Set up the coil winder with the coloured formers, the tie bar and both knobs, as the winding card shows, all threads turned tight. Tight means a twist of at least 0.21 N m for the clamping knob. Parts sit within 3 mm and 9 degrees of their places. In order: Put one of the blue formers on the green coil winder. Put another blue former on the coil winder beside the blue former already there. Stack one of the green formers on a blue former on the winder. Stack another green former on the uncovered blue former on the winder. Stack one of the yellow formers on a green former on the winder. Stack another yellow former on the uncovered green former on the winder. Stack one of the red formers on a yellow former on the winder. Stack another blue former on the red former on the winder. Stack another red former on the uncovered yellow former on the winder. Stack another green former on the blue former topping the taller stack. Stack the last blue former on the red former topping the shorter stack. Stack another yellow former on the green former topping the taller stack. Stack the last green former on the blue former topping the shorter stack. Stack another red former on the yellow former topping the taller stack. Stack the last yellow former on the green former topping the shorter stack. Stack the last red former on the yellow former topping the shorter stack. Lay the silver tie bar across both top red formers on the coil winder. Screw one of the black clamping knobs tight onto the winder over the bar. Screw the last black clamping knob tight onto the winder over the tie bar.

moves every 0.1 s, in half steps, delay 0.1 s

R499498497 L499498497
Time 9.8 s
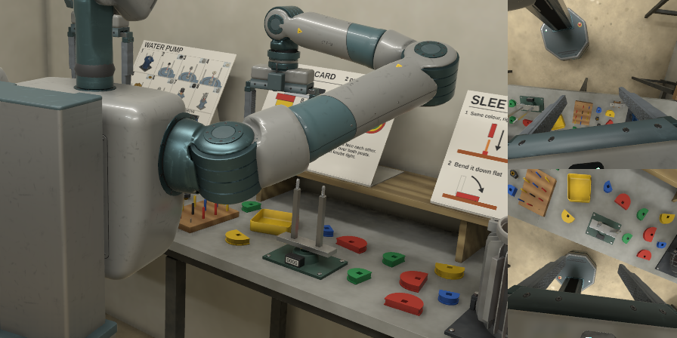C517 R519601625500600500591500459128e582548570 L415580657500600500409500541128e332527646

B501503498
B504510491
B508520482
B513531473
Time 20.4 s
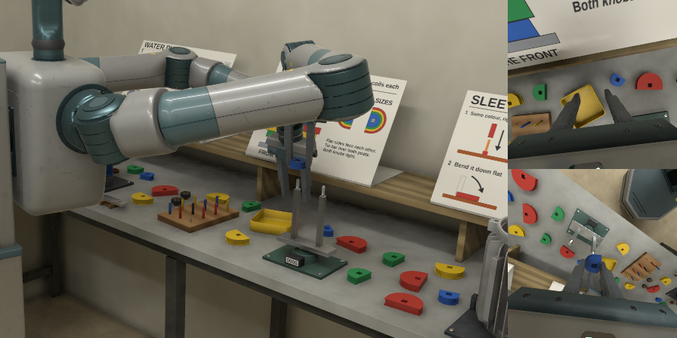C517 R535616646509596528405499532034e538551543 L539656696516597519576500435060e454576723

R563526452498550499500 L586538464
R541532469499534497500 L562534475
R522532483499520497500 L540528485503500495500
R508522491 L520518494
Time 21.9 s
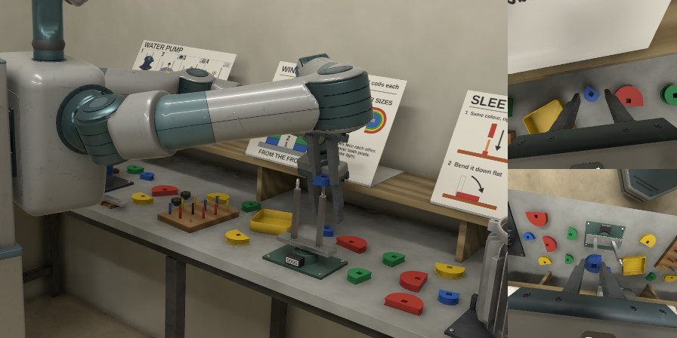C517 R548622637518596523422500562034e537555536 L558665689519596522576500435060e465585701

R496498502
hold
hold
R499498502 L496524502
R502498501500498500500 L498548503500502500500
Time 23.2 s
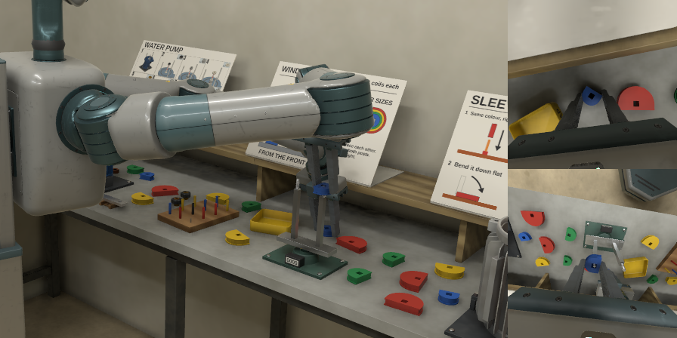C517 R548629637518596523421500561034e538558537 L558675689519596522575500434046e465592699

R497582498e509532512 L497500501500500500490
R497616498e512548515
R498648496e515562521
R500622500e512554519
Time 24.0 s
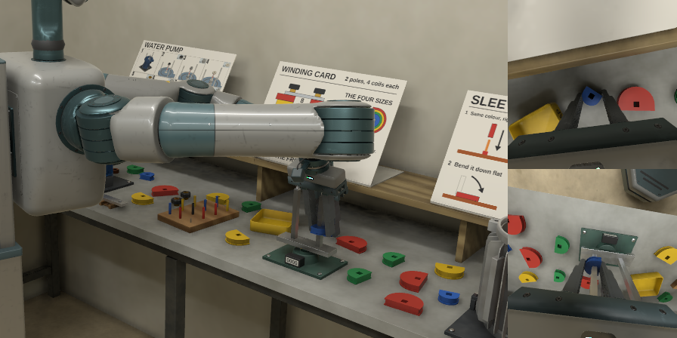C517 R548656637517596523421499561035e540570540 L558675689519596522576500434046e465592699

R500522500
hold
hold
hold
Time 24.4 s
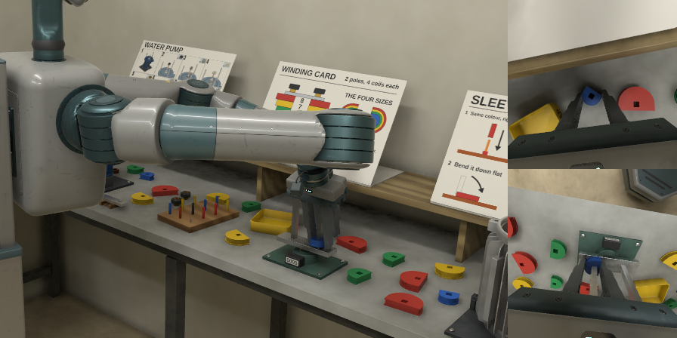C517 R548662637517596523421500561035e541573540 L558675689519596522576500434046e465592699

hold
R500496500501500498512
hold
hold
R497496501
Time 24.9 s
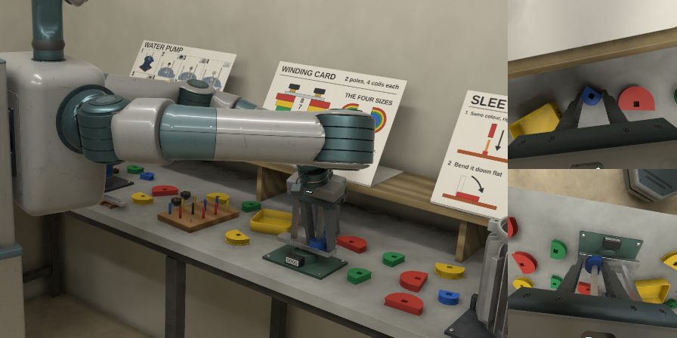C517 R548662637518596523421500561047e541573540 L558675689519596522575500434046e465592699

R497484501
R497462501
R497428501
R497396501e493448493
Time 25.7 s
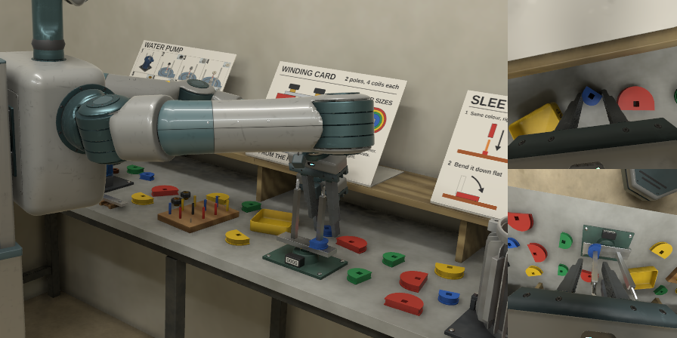C517 R548643637518595524421500562047e539564537 L558675689519596522575500434046e465592699

R556396516497504501507 L497428501
R584472524499508502500 L496394502e500438512
R605544527500510500500 L496366502e501418510
R617592528500510500500 L497344501e500406504
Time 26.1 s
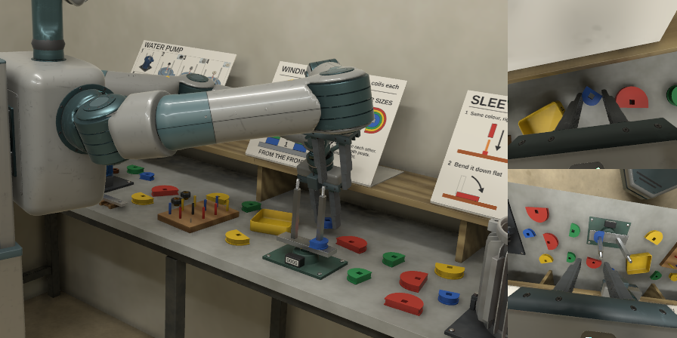C517 R555625639518596523422500563054e538556539 L558667689519596522575500434046e465587701

R621612528501510498500 L490338486500506500500e495402509
R620620527499510497500 L478342467500518500500
R614618528500510496500 L458362439500534500500
R606612526500510496500 L441390409499552502500
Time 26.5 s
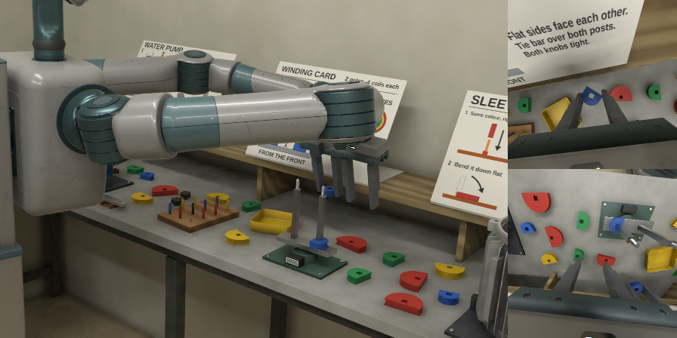C517 R574640643518596522426499567054e541563547 L557644688520596522574500432046e464572704

R590602522 L427414387499566502500
R572592516501506498500 L420430375499572502500e477454530
R551576513 L419438372499572502500e480458521
R532558508 L420446378499570502500
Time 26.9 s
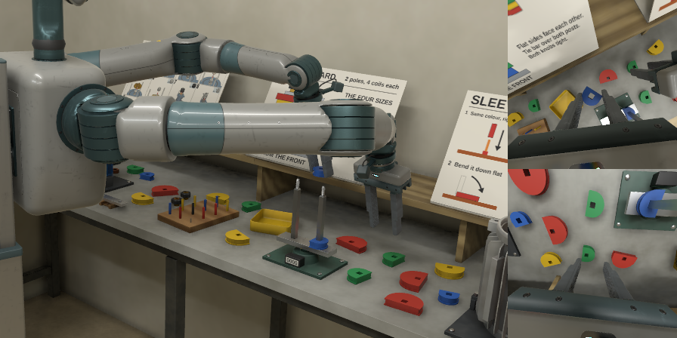C517 R589656647519596521428500570054e543572556 L548628673526595515550500414046e459562710

R516538505 L429458390499564502500
R508520503 L438476406499554502500
R502508501 L452492426499544502500
L465506446500530500500
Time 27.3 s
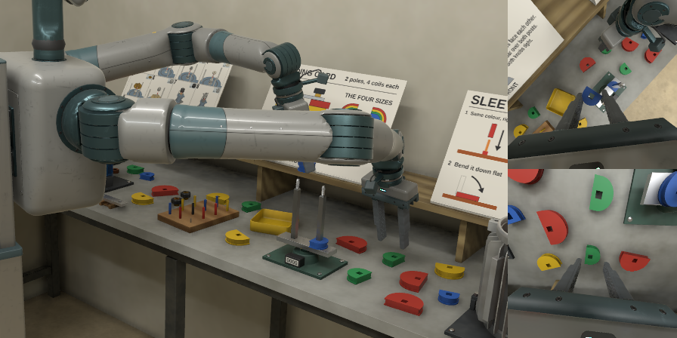C517 R593664648520596521429499571054e544577560 L537621655529596505518500402046e457556712

L477510465498520499500
hold
hold
hold
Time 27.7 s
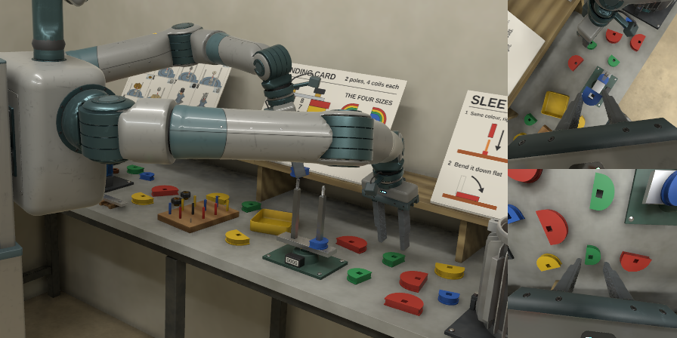C517 R594665648520596521429500571054e544577560 L533622648529596501504500400046e458557712

hold
hold
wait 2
R496524502 L496506500500498500500
R498550503501502498500 L496514500500496500500
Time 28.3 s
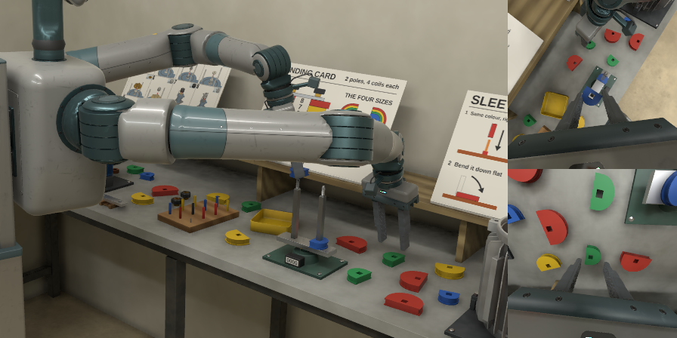C517 R594665648520596521429500571054e544577560 L533623648529596501503500400046e457558712

R498564503 L496526500
R499556502 L497534501
R497536501 L497538501
R496518502500500500460 L496542500
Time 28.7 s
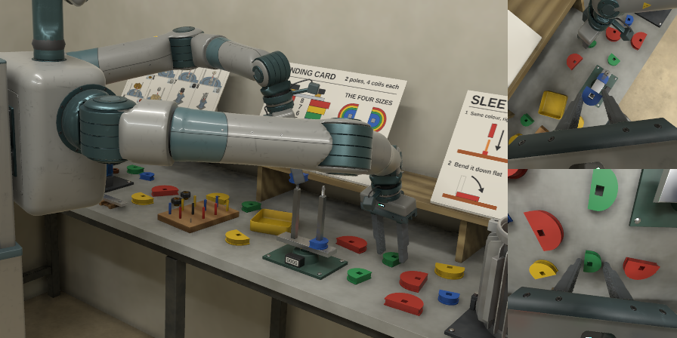C517 R594674649521596521430500571054e544582561 L533627648529596501505500400046e458560712

R496506502498500499460 L496548500e506526499
R497500501498500499460e500496514 L496558500
Re499498509 L497576501
L497594501
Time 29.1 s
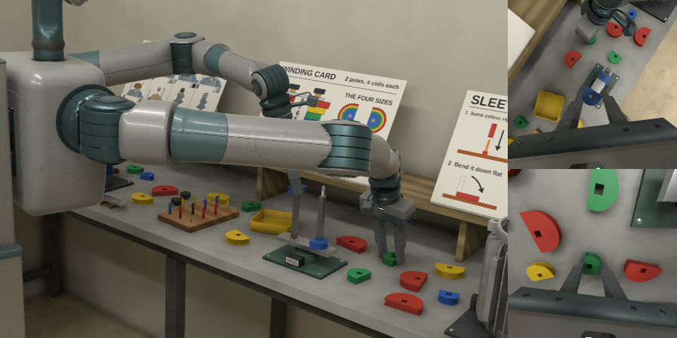C517 R594675649521596521430500571040e544583562 L533635648529596501505500400046e459563712

L497606501
L497610501
L497602501
R497500501500500500500 L497590501
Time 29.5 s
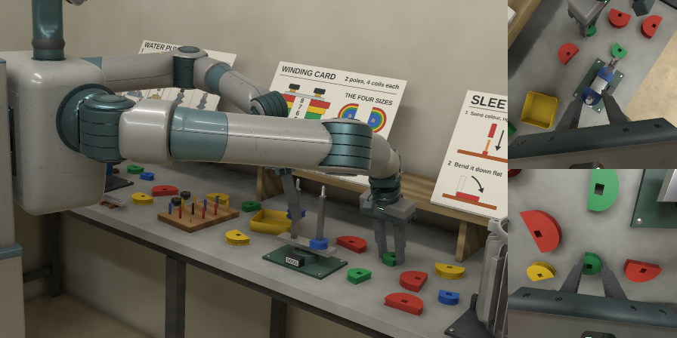C517 R594675649521596521430500571040e544582562 L533651648529596501505500400046e460572712

L497568501
L497544501
L497522501
hold
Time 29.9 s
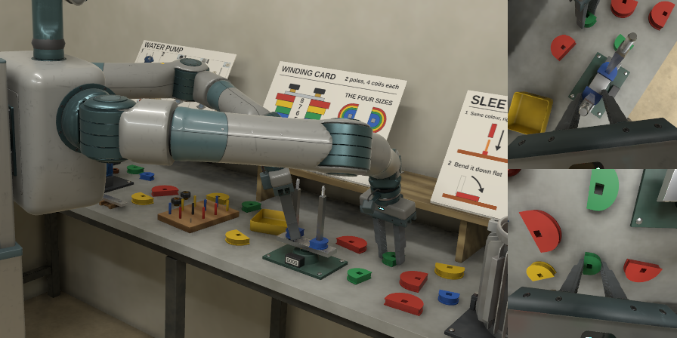C517 R594675649521596521430500571040e544582562 L533662648529596501505500400046e460580712

hold
hold
L497500501500500500513
hold
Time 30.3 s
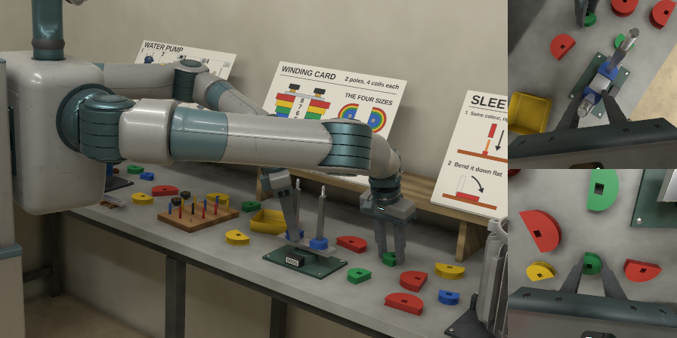C517 R594675649521596521430500571040e544582562 L533662648529596501505500400047e460581712

hold
hold
R497488498500498500500 L497484501
R494468499500494500500 L497462501
R488444497500480500500 L497428501
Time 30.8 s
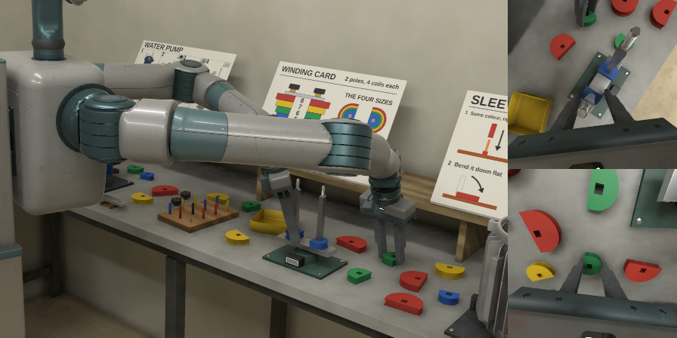C517 R594675649521596521430500571040e544582562 L533662648529596501505500400059e460581712

R475424494500458500500 L497394501
R464418490500434500500 L496362500e496418500
R456418487500416500500 L496342500e493404496
R449424487500404500500 L494332506500498500500
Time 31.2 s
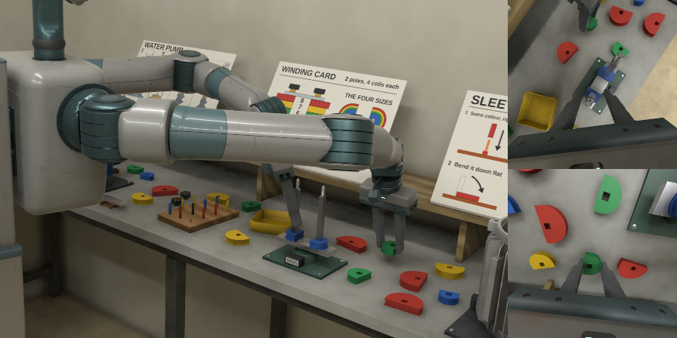C517 R591666648517596524418500558040e544578558 L533649648529596501505500400059e460573713

R447424486500396500500 L490332520500496500500
R443426486500392500500 L481362554500488500495
R443426486500390500500e499484494 L466412597500478500500
R442426488500390500500 L455464634500470500500
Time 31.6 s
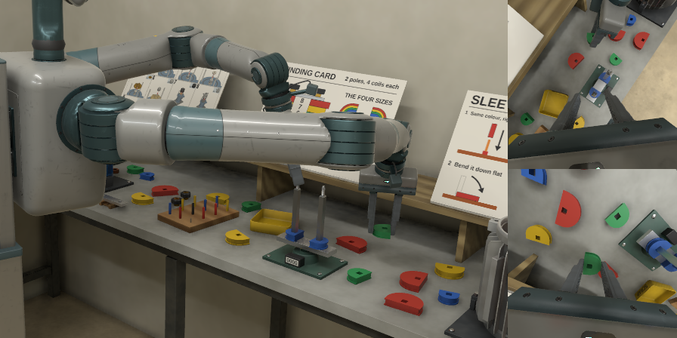C517 R584655646503596529400500509040e543576551 L532624650530595502507500400054e456558714

R444426489500390500500 L448500656500464500500e431498596
R445426487499390502500 L446520664499462502500e425508599
R444426484499390502500 L443528665499460502500
R444426484499390502500 L443532665501460503500
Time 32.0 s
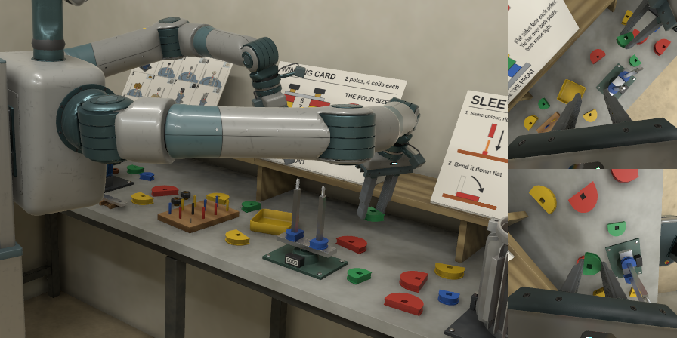C517 R576644644487596526412501453040e543573552 L525621672529595507524500403054e446555728

R444426484500390500500 L443534665502462501500
R443426486500390500500 L443532665502462501500
R443428486500390500500e500470549 L445532666502462501500e414522574
R444430484500390500500e499466551 L443534665500462500500e416522568
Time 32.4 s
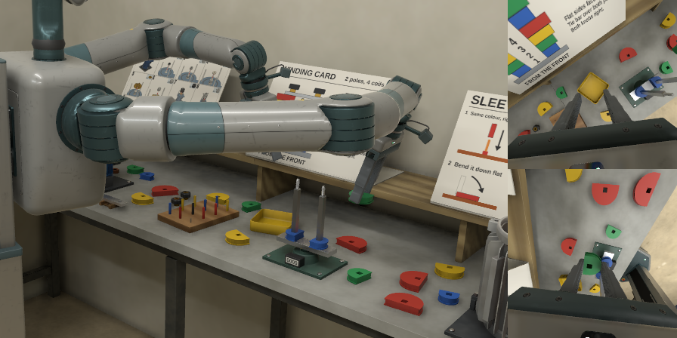C517 R567633641475596514453500412040e543569557 L517626697526596512544500410054e433559743

R444432484500390500500 L443536665500460500500
R442440483499392502500 L449556647500464500500
R444450484497392501500 L459590616502472501500
R447466486497398501500e494462541 L473620575502482501500
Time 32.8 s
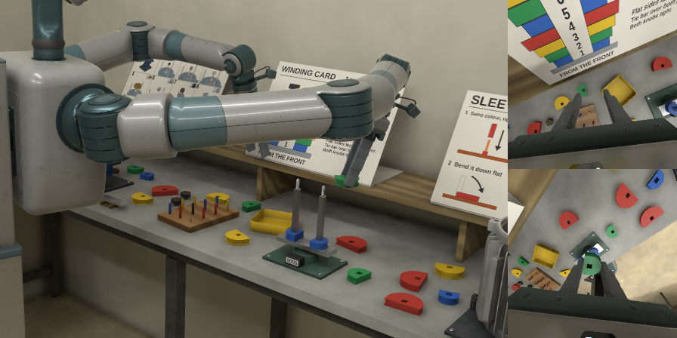C517 R559623639471596498509501400040e543564563 L509632723523596517561499421054e419562753

R452482487498404499500e494468529 L485638540
R456494487500416500500e495474523 L492630516
R463506487500428500500e498492515 L495616504
R470514491499444502500 L498590499501500498500
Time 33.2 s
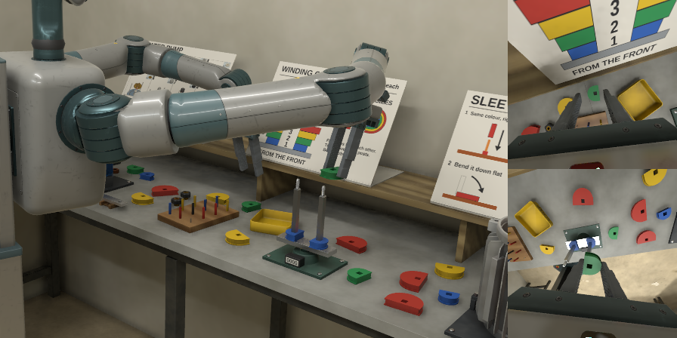C517 R552619637477596483558500419040e542559567 L506651732521596519567500426054e416574756

R478520494499462502500 L498568499
R486520496499476502500 L498544499
hold
hold
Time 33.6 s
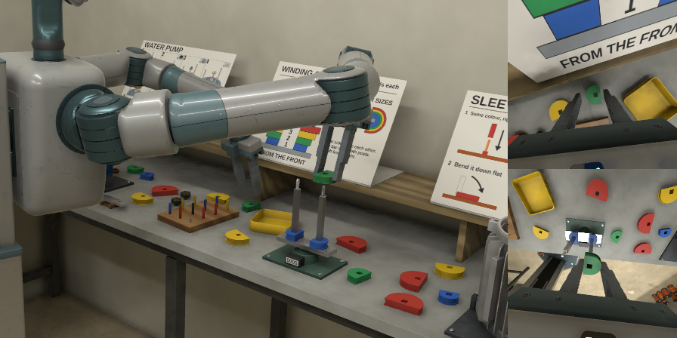C517 R548622636481596477577500436040e542560568 L506664732521596520567500426054e417581756

hold
hold
hold
hold
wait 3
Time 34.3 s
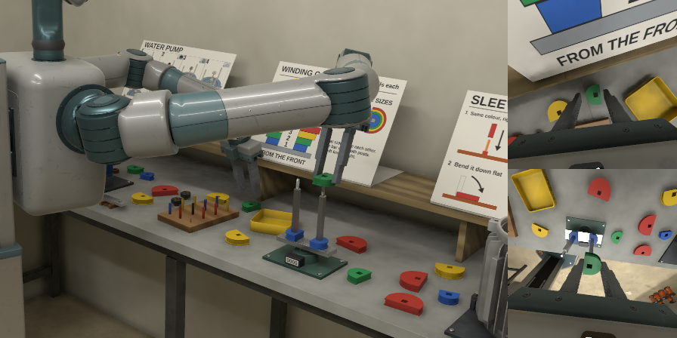C517 R548623636482595477578500438040e542560568 L506665732521596520567500426054e417582756

L499498497
R498498499
hold
hold
R497498498
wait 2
R498506499 L498522499
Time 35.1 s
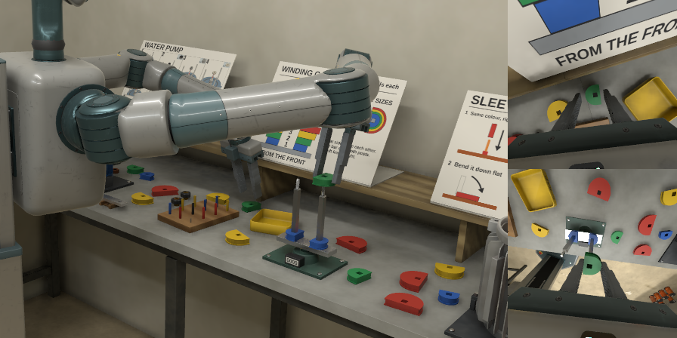C517 R548623636482595477578500438040e542560568 L506665732521596520567500426054e417582756

R497514501501500498500 L498546499e509526494
R497526501 L498560499e509530494
R497532501 L499556502
R498538499 L499538502
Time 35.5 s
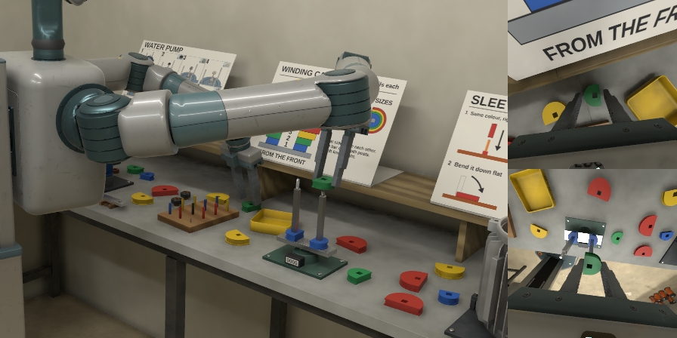C517 R548625636482596477578500438040e543561568 L506672732521596520567500426054e418584755

R498542499 L497518501500500500460
R498546499 L498506499500500500460
R496552500 L497500498500500500460
R497566498 L498500499500500500490
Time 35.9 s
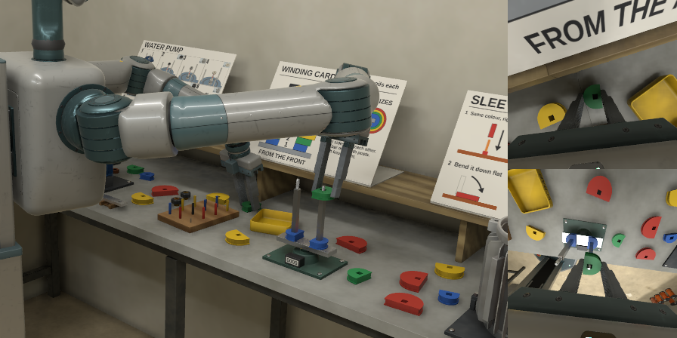C517 R548632636482596477578500438040e543564567 L506675732521596520567500426041e418587755

R497580498 L498500499500500500490
R497590498e504546512 L498500499500500500490
R498594499e503544514
R497590498
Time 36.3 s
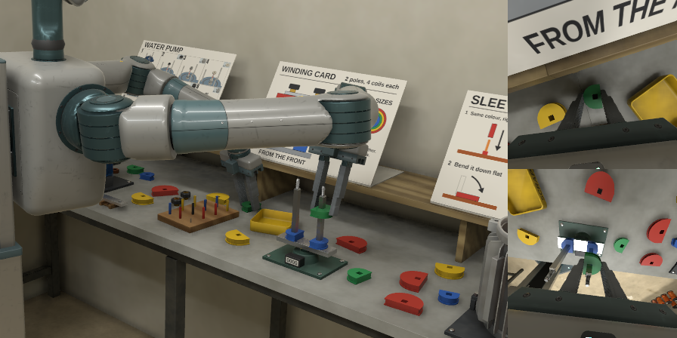C517 R548644636482596477578500438040e544570567 L506675732521596520567500426040e418587755

R497580498
R497560498
R497540498
hold
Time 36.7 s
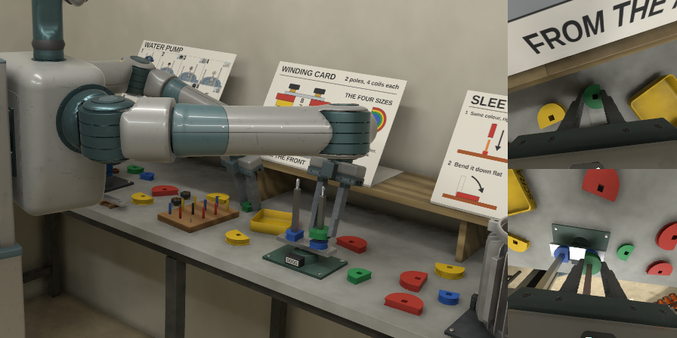C517 R548656636482596477578500438040e544576568 L506675732521596520567501426040e418587755

hold
hold
hold
R497498498500500500513
hold
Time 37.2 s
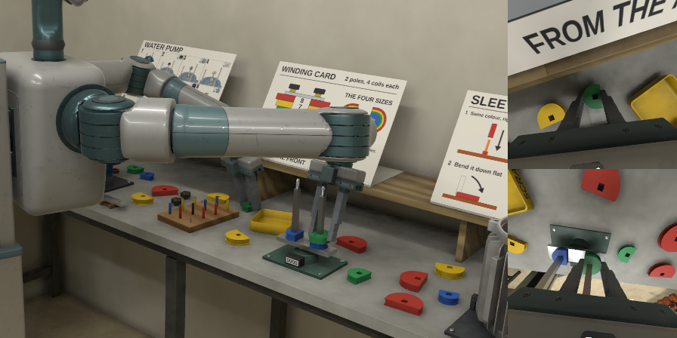C517 R548658636482596477578500438040e544578568 L506675732521596520567500426040e418587755

R498498499
hold
R500494500 L497496501
R497480501 L497478501
